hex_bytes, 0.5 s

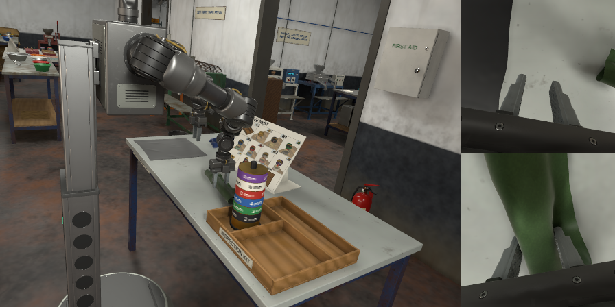R 27 638 1347, 0 100 0, 92 0 40, 44. L -117 511 1615, 0 100 0, 51 0 -86, 35. Base. Camera 654, 4 34 94, 99 -12 0

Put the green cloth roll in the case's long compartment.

802805801800800800A85800800800800800800AFA800800800
